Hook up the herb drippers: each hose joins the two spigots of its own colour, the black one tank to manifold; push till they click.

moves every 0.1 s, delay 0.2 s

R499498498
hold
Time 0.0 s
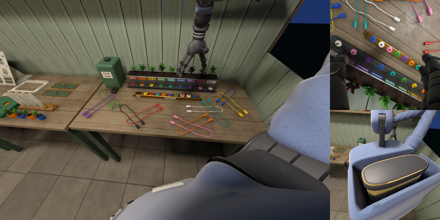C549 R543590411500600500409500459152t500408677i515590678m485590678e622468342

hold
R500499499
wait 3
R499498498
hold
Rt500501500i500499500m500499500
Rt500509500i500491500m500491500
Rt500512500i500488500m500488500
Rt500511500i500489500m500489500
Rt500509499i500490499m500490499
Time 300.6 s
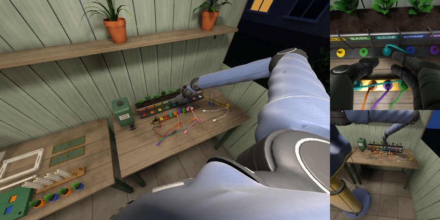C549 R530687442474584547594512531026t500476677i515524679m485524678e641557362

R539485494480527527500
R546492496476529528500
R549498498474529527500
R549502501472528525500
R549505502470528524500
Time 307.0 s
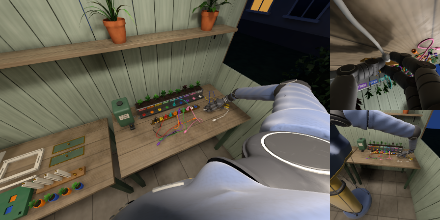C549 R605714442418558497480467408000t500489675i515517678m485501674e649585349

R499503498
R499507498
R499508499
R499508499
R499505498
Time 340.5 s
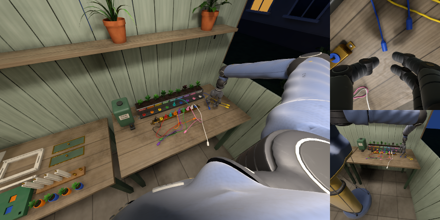C549 R618699446500600500596500471024t500477676i515523678m485523678e648557356

hold
R500502500t500494500i500505500m500505500
R500506502500499500500
R499508504500490500500t500496500
R500508504500481500500i500502500
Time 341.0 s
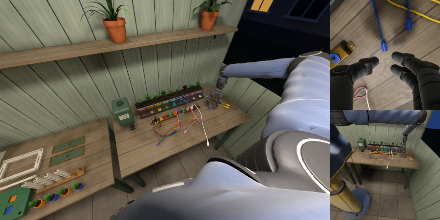C549 R618701446500600500596500471029t500473676i515525678m485525678e647558357

R501508503500480500500
R500507503500483500500
R500506503501490500500
R500506502
R500504501
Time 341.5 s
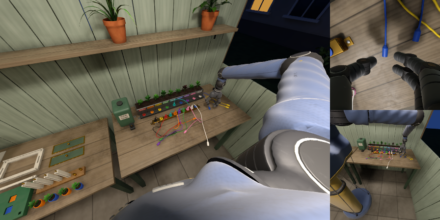C549 R618706449500600500600500500034t500471676i515528678m485528678e643559360

hold
hold
hold
R500501499
R500505499500501500500
R500512500500502500500
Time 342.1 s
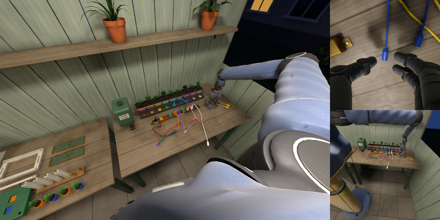C549 R618708450500600500600500501034t500471676i515528678m485528678e642560361

R499516500500503500500
R499516500e485510512
R500514499500501500500e487510509
R499509499
R500505498
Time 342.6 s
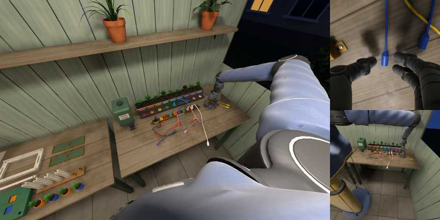C549 R619717450500600499600500498034t500471676i515528678m485528678e638564364

hold
Rt500504500i500495500m500496500
hold
Rm500496500
Rt500505500i500495500m500496500
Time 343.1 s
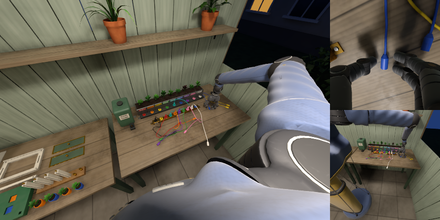C549 R619719451499600500600501497032t500472676i515527678m485526678e638565365

R500501498500501499500i500495500m500496500
Rt500505500m500496500
R500501498500500499500t500505500i500495500m500496500
Ri500495500m500496500
Rt500505500m500496500
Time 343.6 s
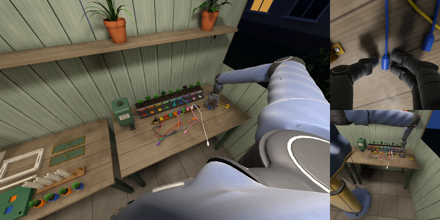C549 R619719451499600500600501497022t500475677i515520678m485520678e638565365

Rt500505500i500495500m500496500
Rt500505500i500495500m500496500
Rt500506500i500495500m500496500
Ri500495500m500496500
Rt500501499i500500499m500495500
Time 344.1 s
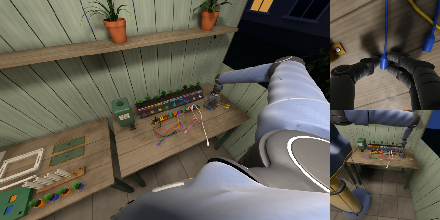C549 R618719451499600500600501497013t500478677i515513678m485515678e638565365

Rt500507497i500495498m500496499
Rt500519492i500488494m500489495
Rt500529487i500480491m500483491
Rt500529486i500479490m500481490
hold
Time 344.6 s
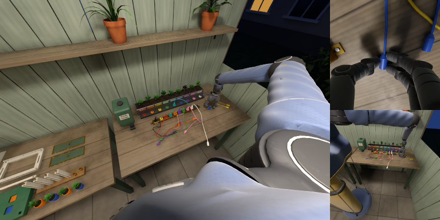C549 R619719451499600500600501497009t500480676i515511678m485512678e638566365

Ri500479490
Rt500527487m500481491
hold
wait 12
R501496493
R500493488
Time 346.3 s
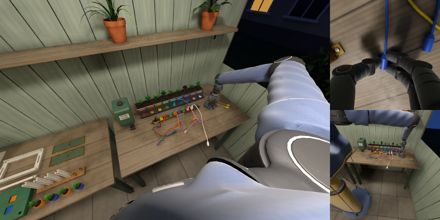C549 R618719451500600500600500497007t500482676i515511677m485512677e638565365

R497491482t500524489i500480491m500482491
R495492475500503500500t500519492i500484493m500486493
R496494473500512500500t500518493
R496497474500522500500
R496499470500531500500t500521491i500482492m500484493
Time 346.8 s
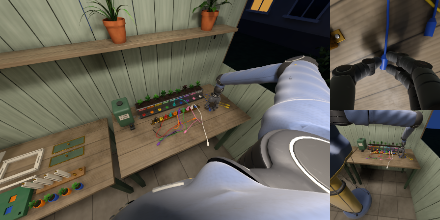C549 R617716441500600500599500489008t500481676i515511678m485512677e646563357

R496499466500538500500t500524489i500480491m500482492
R495498467500539500500t500527487i500478489m500480490
R495499469500534500500e512502487
R496500474500524500500e508500491
R496501479500514501500
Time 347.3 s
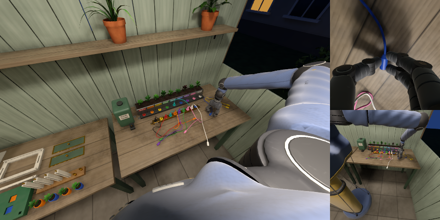C549 R615716424501600500572500431007t500482676i515511678m485512677e656563347

R497505486500506501500t500524488i500480490m500481491
R499506493t500519492i500484493m500486494
R500503497t500518492
hold
Rt500521491i500482492m500483492
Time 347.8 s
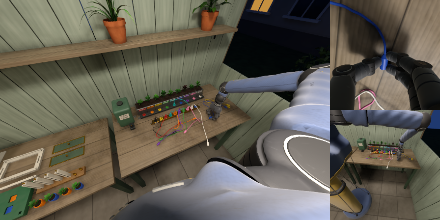C549 R614719419500600500562500422008t500482676i515511678m485512677e658564345

Rt500524489i500480490m500481491
Rt500519492i500484493m500485493
Rt500506498i500494498m500495498
Rt500499500i500501500m500501500
Rt500498500i500502500m500502500
Rt500497500i500503500m500503500
Rt500496500i500504500m500504500
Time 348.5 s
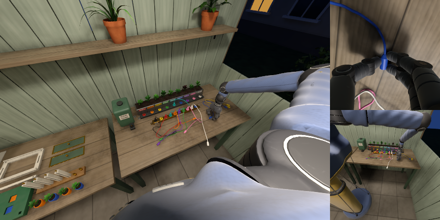C549 R614719419500600500562501422011t500480676i515513678m485514678e658564345

Rt500487500i500516500m500514500
Rt500485501i500519500
Rt500485501i500519500m500513500
Rt500489501i500513500m500509501
Rt500498501i500504500m500503501
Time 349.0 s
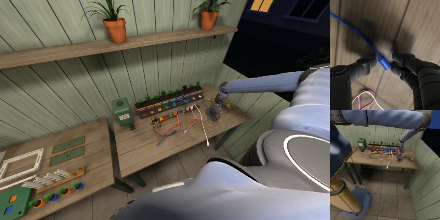C549 R614719418500600500562500422038t500468676i515530678m485527677e658564345

Rt500508499i500493499m500494499
Rt500520495i500482497m500485497
Rt500529490i500476494m500477493
Rt500524491i500480494m500481494
Rt500488505i500508503m500511503
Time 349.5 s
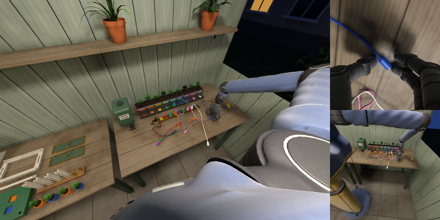C549 R614719418500600500562500422015t500482672i515520675m485518675e658564345

R499496498t500478508i500514505m500520506
R499493498t500475508i500516505m500521505
R500488499t500491503i500507502m500507502
R500481499t500501500i500501500m500500499
R499475499m500497500
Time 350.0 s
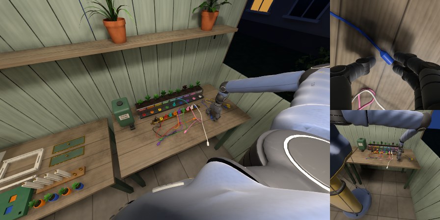C549 R614717418500600500562500422042t500466678i515530679m485531679e659563343

R498473499
R499477499m500499500
R499484499i500499500
R499489499
R500494499
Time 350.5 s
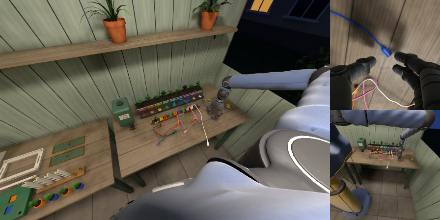C549 R614705418500600500562501422036t500470677i515529678m485528678e663560340

hold
hold
Rt500505500i500495500m500496500
Rt500505499i500496499m500497499
Rt500513496i500490497m500490497
Rt500504499i500497499m500498499
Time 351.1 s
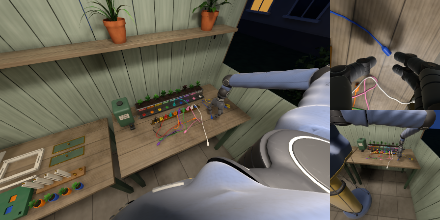C549 R614704418500600500562500422032t500472677i515526678m485527678e663560339

Rt500511497i500492498m500492498
Rt500496502i500502502m500502502
hold
Rt500493502
hold
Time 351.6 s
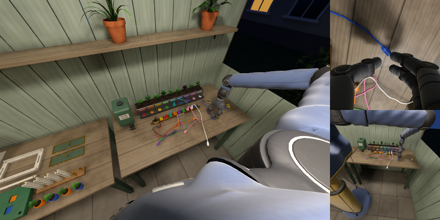C549 R614704418500600500562500422018t500480675i515520677m485521677e663560339

R499497498i500501500
R496493495
R493488490
R487478482
R481469475
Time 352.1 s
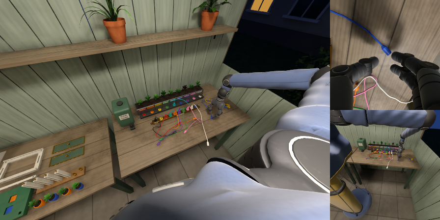C549 R613703417500600500562500422025t500475676i515523678m485523678e664559337

R476461469
R474457464
R474457466
R476462469
R480469475
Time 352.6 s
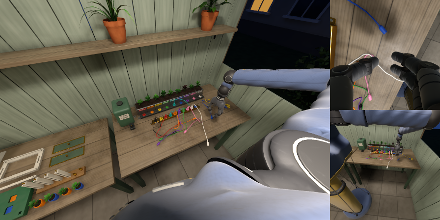C549 R602684402500600501562501422025t500475676i515523678m485523678e671556327

R485475480
R489482486
R493489491
R496494494
hold
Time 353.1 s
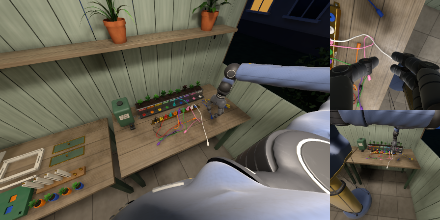C549 R594670391500600501562501422025t500475676i515523678m485523678e673555324

R499498499
hold
hold
hold
hold
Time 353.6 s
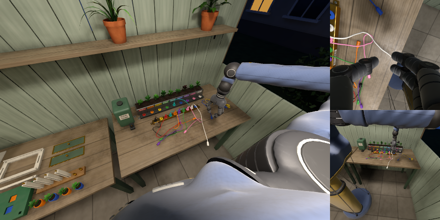C549 R594670391500600500562500422025t500475676i515523678m485523678e673555324

R499499499
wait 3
B500499501
B500495503
B499489506
B499483509
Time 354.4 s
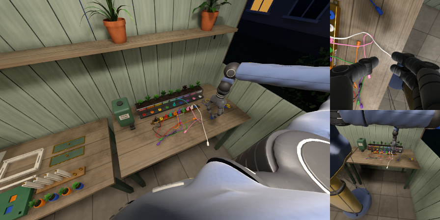C549 R594670391500600500562500422025t500475676i515523678m485523678e674555325

B499477511
B499473513
B499469516
B499465518
B498463519
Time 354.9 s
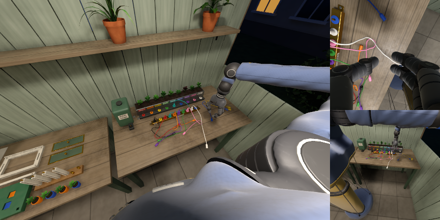C549 R594670391500600500562500422025t500475676i515523678m485523678e674555326

B498462520
B498462520
B498462519
B499464518
B499466517
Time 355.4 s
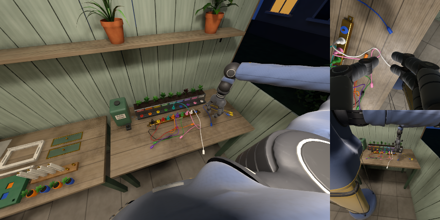C549 R594670391500600500562500422025t500475676i515523678m485523678e674555326

B499469516
B499474514
B499479511
B499483509
B499490506
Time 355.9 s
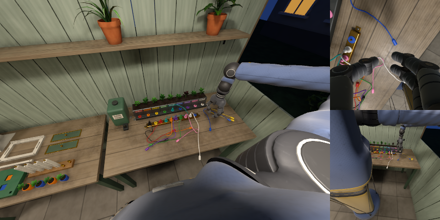C549 R593670390500600500562500422025t500475676i515523678m485523678e673555325

hold
hold
hold
hold
hold
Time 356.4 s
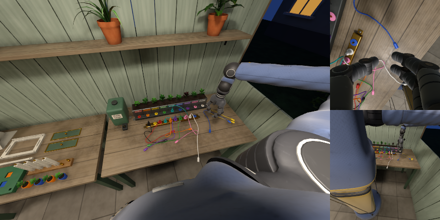C549 R593670390500600500562500422025t500475676i515523678m485523678e673555324

R502505497
R503511495499500500500
R503515494494499502500
R503517494488498505500
R505522495481498508500
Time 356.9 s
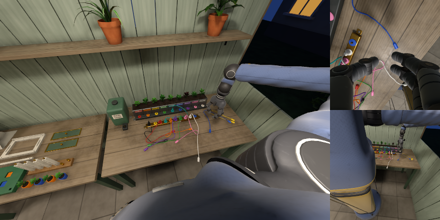C549 R595674390499600498562499422025t500475676i515523678m485523678e672556325

R507525495475497510500
R508527495472497512500
R507527495472497513500
R506522494476498511500
R503517494482498508500e460515543
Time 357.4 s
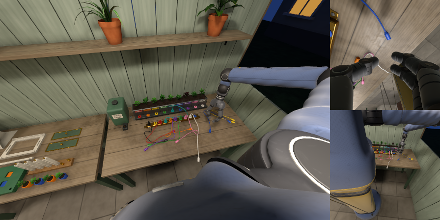C549 R598688386483588456569478431025t500475676i515523678m485523678e659561344

R502515494484498507500e452507546
R503514495486499507500e447505549
R503514496487499506500e441509547
R504515496490499504500e444514541
R504518495495499502500e458514529
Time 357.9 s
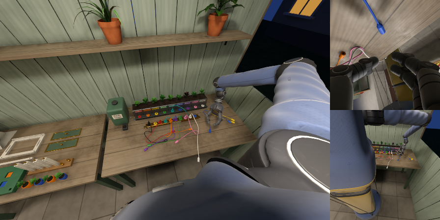C549 R600698383472564429575468442025t500475676i515523678m485523678e635566366

R505519493498499501500e472515516
R504514492e483513509
R502509494
R500503496
hold
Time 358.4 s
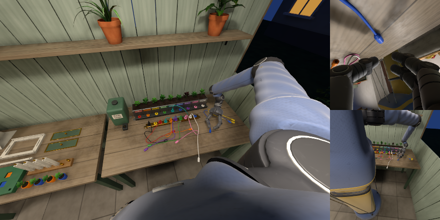C549 R603707381471557423577466446025t500475676i515523678m485523678e624570373

hold
R499502498
R499507498
R498513498
R498518498
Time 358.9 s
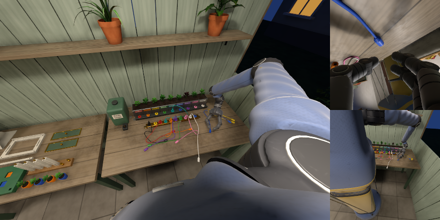C549 R603709381471557423577467446025t500475676i515523678m485523678e623572373

R499519498500499500500
R499516498i500499500
R499510498t500504499i500496499m500497499
R500506498501500499500t500501501i500499500m500499500
Rt500504499i500494498m500494498
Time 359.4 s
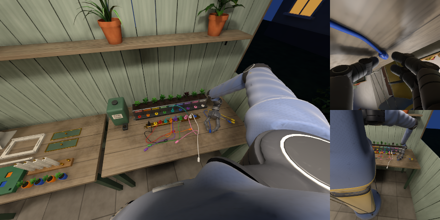C549 R602718381471556423578467447023t500477675i515523678m485523678e617579375

R503504496t500513496i500487496m500487496
Rt500522490i500479492m500479492
Rt500522489i500479492m500480492
Rt500520490i500478492m500486494
Rm500492497
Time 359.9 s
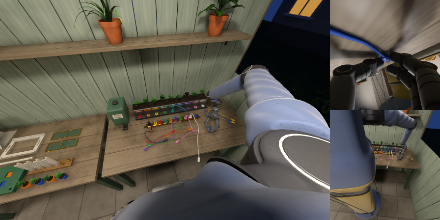C549 R602719381471557423577466446000t500489672i515518676m485507673e617580376

Ri500476491m500494498
hold
Rt500518491m500494498
R502502497
R502502498
Ri500475491m500493497
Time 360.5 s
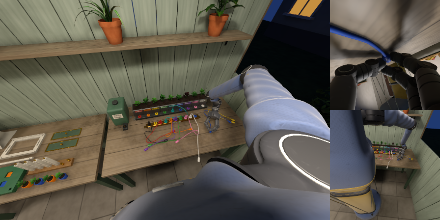C549 R602719381472557423577465446000t500491672i515518677m485502672e617580376

R502502498
R502502499
Rt500519490i500474489m500492496
hold
R502501498
